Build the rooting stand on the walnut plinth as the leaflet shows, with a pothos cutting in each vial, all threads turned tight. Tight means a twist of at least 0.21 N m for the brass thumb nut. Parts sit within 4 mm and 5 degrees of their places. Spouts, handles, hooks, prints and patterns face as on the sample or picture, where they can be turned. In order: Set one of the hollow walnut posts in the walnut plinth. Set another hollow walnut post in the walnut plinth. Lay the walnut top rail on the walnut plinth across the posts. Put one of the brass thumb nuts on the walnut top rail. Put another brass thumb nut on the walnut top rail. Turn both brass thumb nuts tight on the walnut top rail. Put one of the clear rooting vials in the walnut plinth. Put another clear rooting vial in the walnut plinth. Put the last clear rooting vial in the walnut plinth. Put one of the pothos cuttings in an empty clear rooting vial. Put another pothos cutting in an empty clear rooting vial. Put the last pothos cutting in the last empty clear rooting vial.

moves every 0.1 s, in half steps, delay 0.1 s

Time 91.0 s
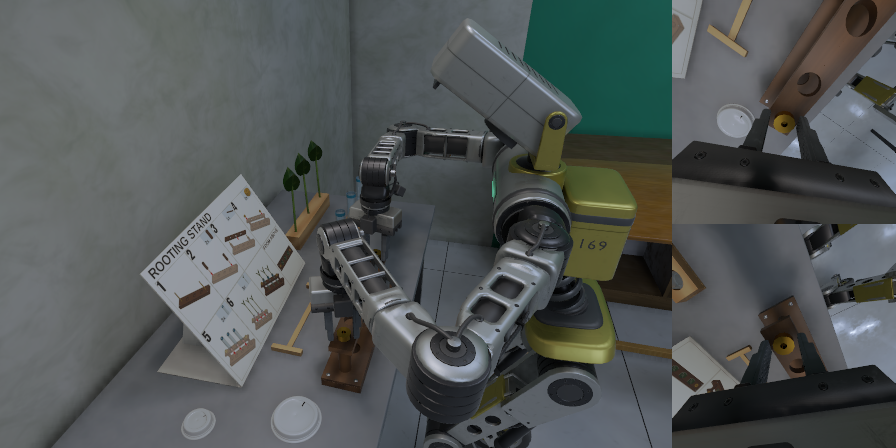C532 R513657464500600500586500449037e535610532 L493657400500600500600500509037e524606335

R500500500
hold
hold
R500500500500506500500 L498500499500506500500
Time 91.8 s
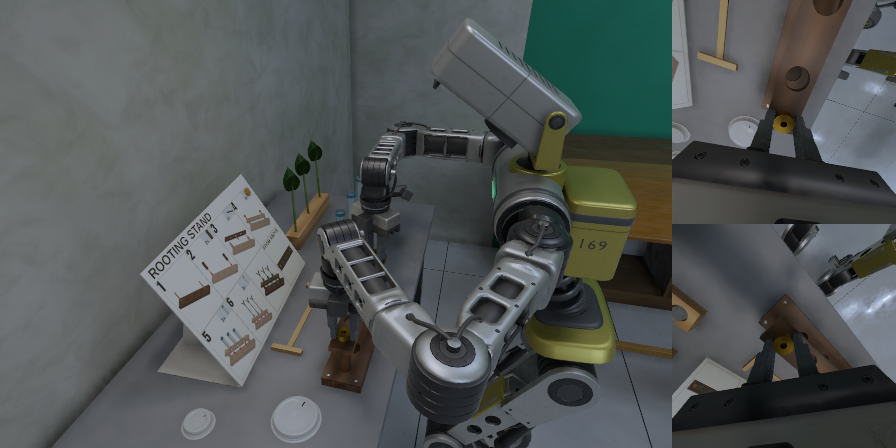C532 R512657465500600500560500420026e536610532 L493657400500600500596500471026e524606335

R501500498500614498500 L498500499500614500500
R501500498500614498500 L498500499500616500500
R501500498500614498500 L496500501500616500500
R503500497500614498500 L496500501500616500500e499498502
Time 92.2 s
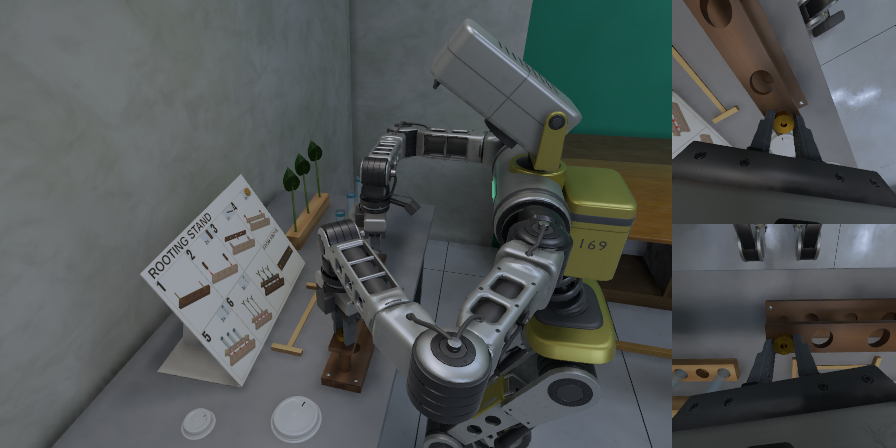C532 R512657465500600500482500402026e536610533 L494657400500600500543500410026e524606335

R503500495500614498500 L496500501500616502500
R503500495498614499500 L496500501500616502500
R501500494498614499500 L496500501502616500500
R501500494498614499500 L497500503502616500500
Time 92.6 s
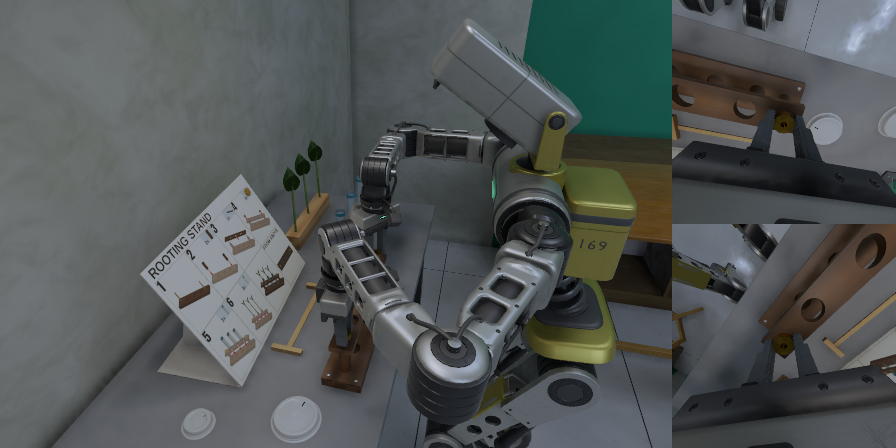C532 R513657465500600500415500448026e536610533 L494657400500600499463500407026e524606335

R501500494498614499500 L497500503502616501500e500496502
R501500494498616500500 L497500503502618501500
R499500494498616500500 L497500505502618500500
R499500494498614499500 L497500505502616500500
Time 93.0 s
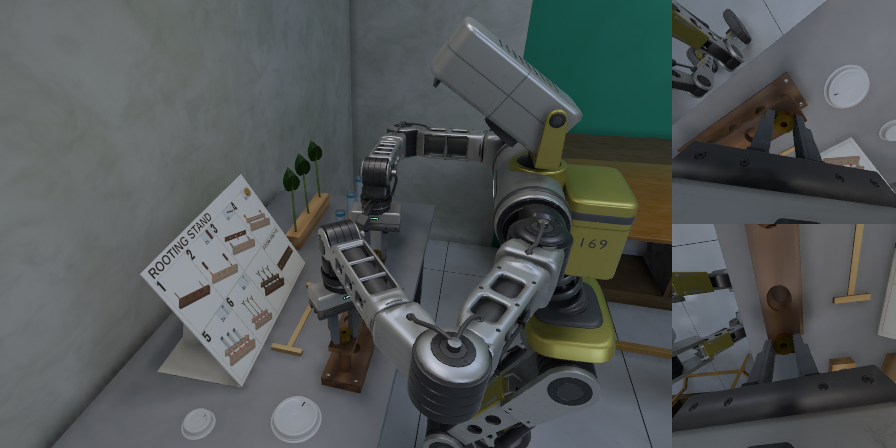C532 R513657465500600501404500528026e536610533 L493657400500600499406500466026e524606335

R499500494498614500500 L497500505502616500500
R497500495498614500500 L499500504502616500500
R497500495498614500500e498502499 L499500504502616500500e500494500
R497500495498614500500 L499500504501618498500
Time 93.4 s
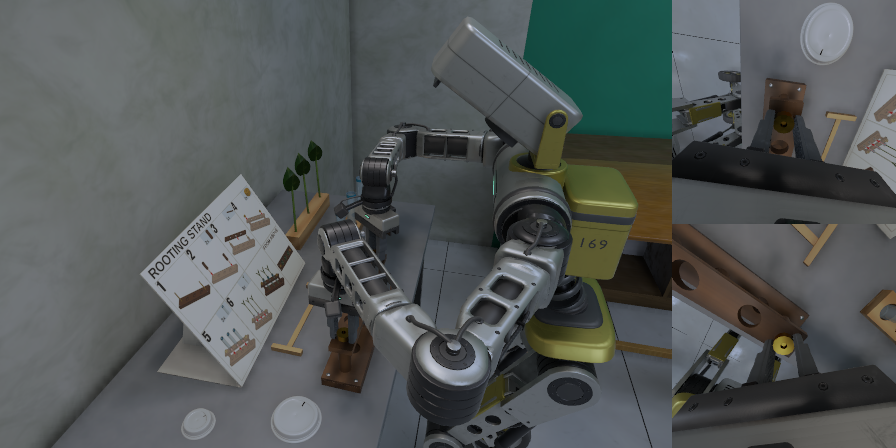C532 R513657465500600501456500590026e536611533 L493657400500600499411500546026e524607335

R497500495498616500500e499512496 L499500504501618498500
R495502497498616500500 L501500504501616498500
R495502497498614500500 L501500504502616500500
R495502497500614500500 L500500502500616500500
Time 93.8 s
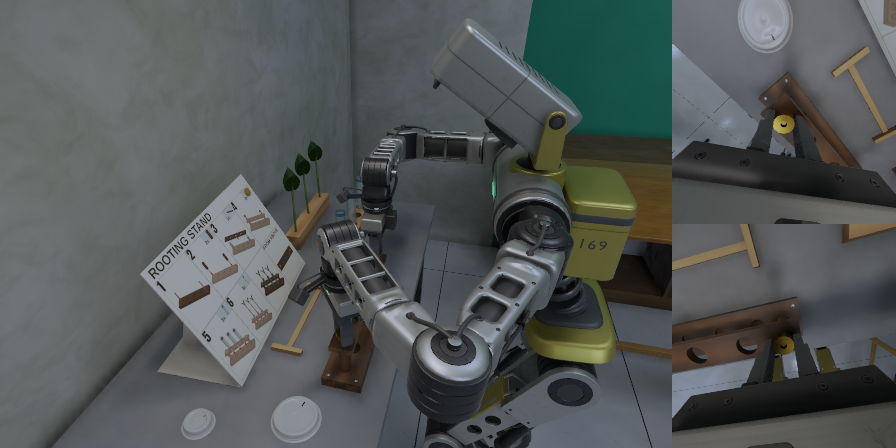C532 R513657465500600500538500593026e536612532 L493657400500600500475500597026e524606335

R496502499500616500500 L500500502500616498500
R496502499500614500500 L500500502500616498500
R498502499500610500500 L500500502500610500500
R498502499500598500500 L500500500500598500500
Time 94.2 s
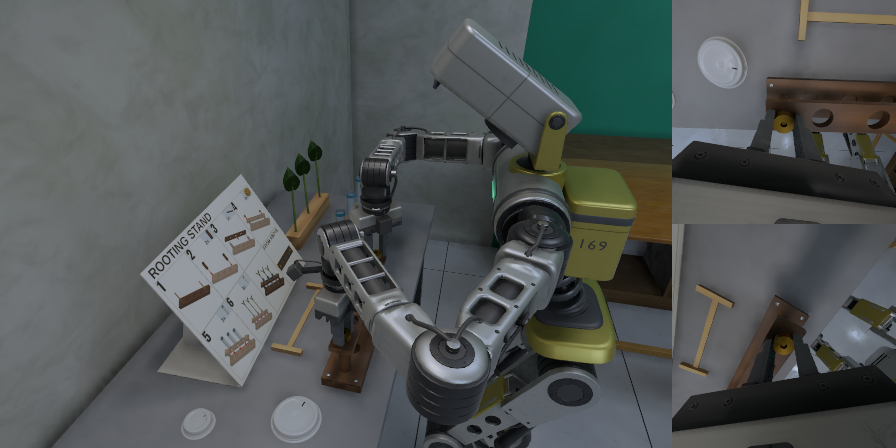C532 R513657464500600500594500535026e535613532 L493657400500600500555500583026e524606335

R498502500500562500500 L500500500500562500500
L500500500500524500500
R498500500500504500500
hold
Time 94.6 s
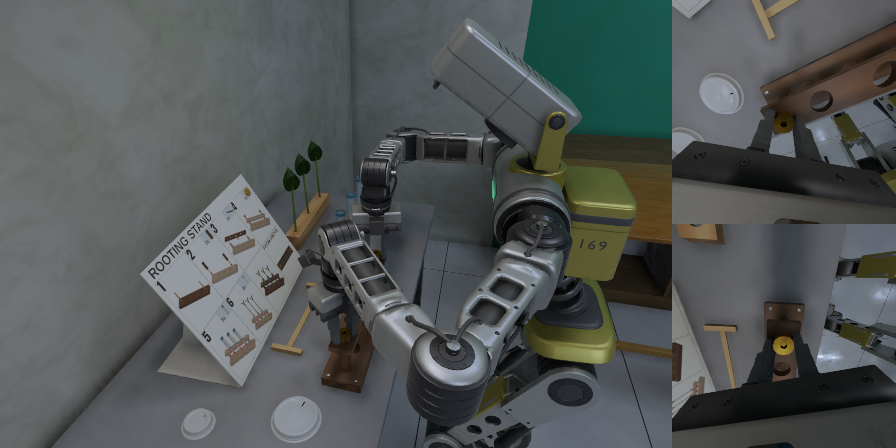C532 R513657464500600500600500499026e535614532 L493657400500600500582500557026e524607335

R500500500500500500512 L500500500500500500512
hold
hold
hold
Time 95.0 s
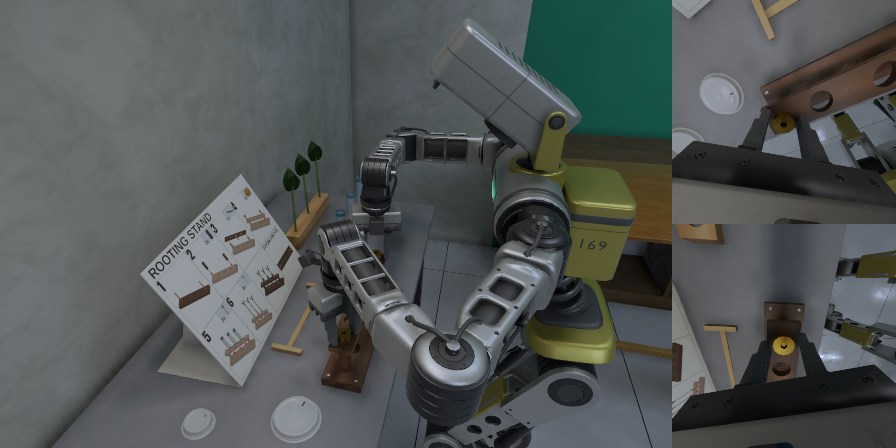C532 R513657464500600500600500499038e535614532 L493657400500600500582500557038e524607335

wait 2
R500500500500458500500 L500500500500458500500
R500500500500416500500 L500500500500416500500
R498500500500396500500e500498502 L500500500500394500500e500494500
R498500500498390500500 L500500500500390500500
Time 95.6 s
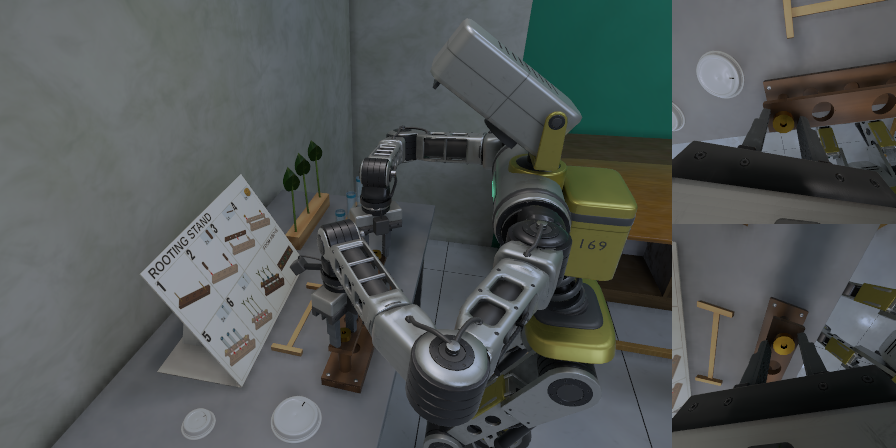C532 R513657464500600500593500537038e535613532 L493657400500600500554500584038e524607335

R500502500499386502500 L500500500500386500500
R502502500500384502500 L500500500500386500500
R500500500500386502500 L500500500500386500500
R500500500500386500500e500498502 L500500500500386500500e502494500
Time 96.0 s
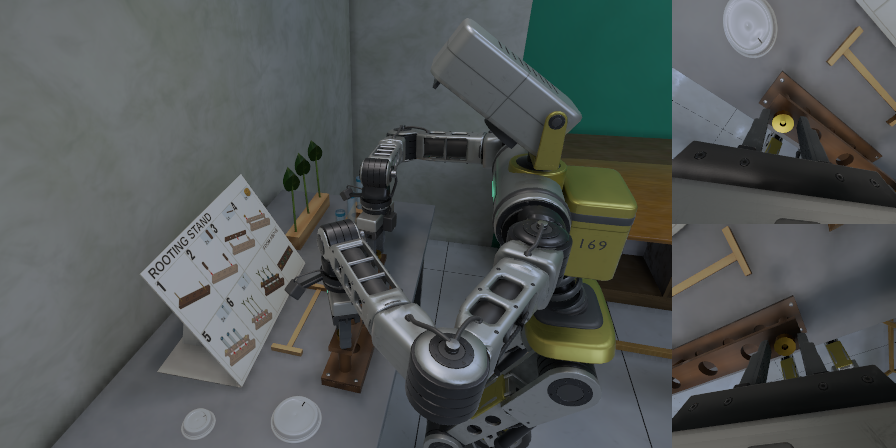C532 R513657464500600500536500593038e536613532 L493657400500600500475500597038e524607335

R500500500500386500500 L500500500500384500500
R500500500500386500500 L498498500500384500500
R500500500500386502500 L500500498500386500500
R500500500500384502500 L500500500500386500500
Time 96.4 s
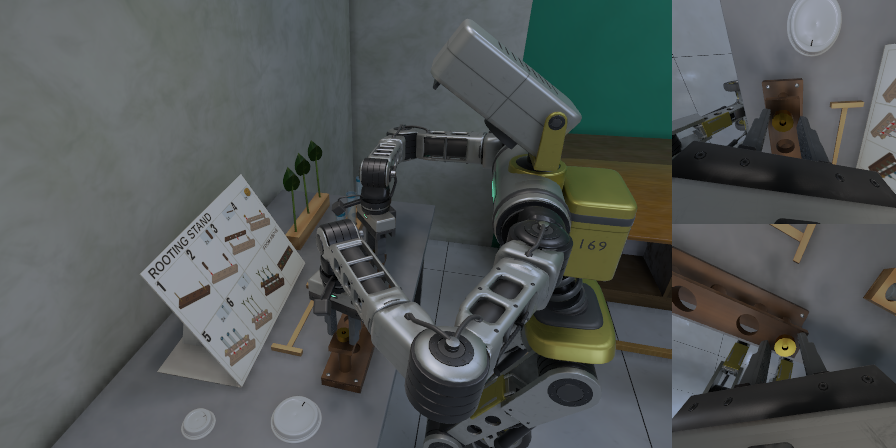C532 R513657464500600500455500589038e535612532 L493657400500600500411500546038e524606335

R500500500500384500500 L500500500500386502500
R500500500500386500500 L500500500500386500500
R500500500500386500500 L500500500500386500500e502494500
R500498500500386500500 L500500500500386500500
